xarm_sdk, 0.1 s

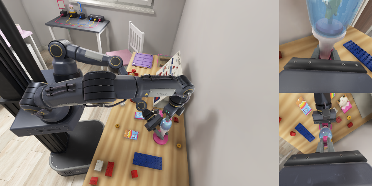R 630 -286 223, 0 0 -100, 80 59 0, 11. L 639 -298 51, 53 -74 -41, -81 -58 0, 33. Base. Camera 368 -629 794, 18 67 -72, 98 -17 8
right.set_servo_cartesian([630.4, -285.9, 223.1, 180.0, -0.2, 126.5])
right.set_gripper_position(83)
left.set_servo_cartesian([639.3, -298.4, 50.8, 179.7, -65.7, -54.2])
left.set_gripper_position(257)
base.move(0.0, 0.0, 0.0)

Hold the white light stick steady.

right.set_servo_cartesian([631.7, -286.8, 223.0, 180.0, 0.3, 100.1])
right.set_gripper_position(0)
left.set_servo_cartesian([639.1, -298.3, 50.7, 179.3, -65.6, -53.8])
left.set_gripper_position(0)
base.move(0.1, 0.1, 0.0)
